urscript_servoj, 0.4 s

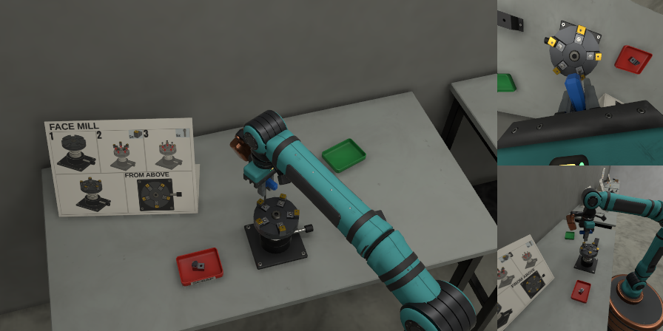R joints -45 -5 89 0 96 -6, 440 384 1113, 0 0 -100, -78 63 0, 15. Camera -487 310 2374, 62 8 -78, 10 -99 -2
servoj([-0.7912, -0.0819, 1.5472, -0.0002, 1.6729, -0.1000])
rq_move(220)

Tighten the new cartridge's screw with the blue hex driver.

servoj([-0.7896, -0.0808, 1.5464, 0.0006, 1.6788, -1.0997])
rq_move(255)
